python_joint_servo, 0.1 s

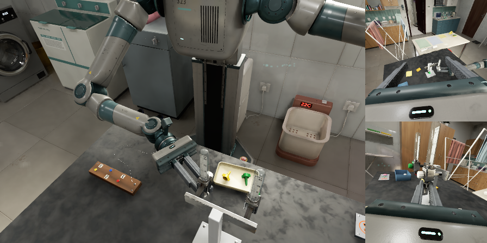R joints 48 20 -83 105 -26 -24 -103, 591 193 948, 52 85 -7, 85 -52 0, 18. L joints 14 76 59 126 -70 93 23, 391 450 1381, 80 -41 -43, -40 -91 13, 128. Torso joints 736. Camera 895 313 1505, -64 -35 -68, -41 91 -7
right.servo_j([0.838, 0.352, -1.444, 1.830, -0.459, -0.410, -1.802])
right.gripper.move(0.018)
left.servo_j([0.242, 1.324, 1.036, 2.204, -1.215, 1.621, 0.409])
left.gripper.move(0.128)
torso.move(0.736)

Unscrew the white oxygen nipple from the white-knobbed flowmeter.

right.servo_j([0.687, 0.213, -1.384, 1.889, -0.574, -0.866, -1.894])
right.gripper.move(0.000)
left.servo_j([0.242, 1.325, 1.037, 2.204, -1.214, 1.621, 0.410])
